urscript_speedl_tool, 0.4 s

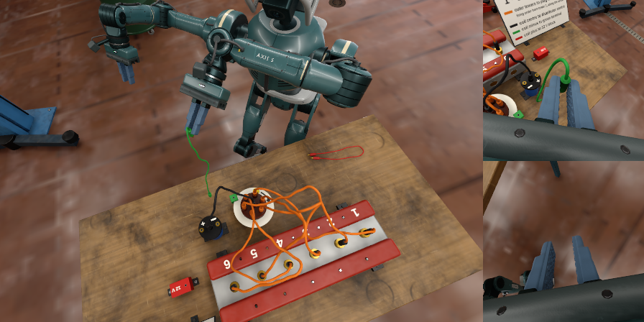R -475 612 651, -18 92 -34, -88 1 48, 23. L -158 473 321, -42 56 -72, -86 0 51, 10. Base. Camera 1711, -6 90 43, 100 7 0

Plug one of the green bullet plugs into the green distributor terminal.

speedl(in_tool([0.000, 0.000, 0.000, 0.00, 0.00, 0.00]), a=5) # right
rq_move(201) # right
speedl(in_tool([0.000, 0.000, 0.000, 0.00, 0.00, 0.00]), a=5) # left
rq_move(254) # left
set_base([0.000, 0.000, 0.000])
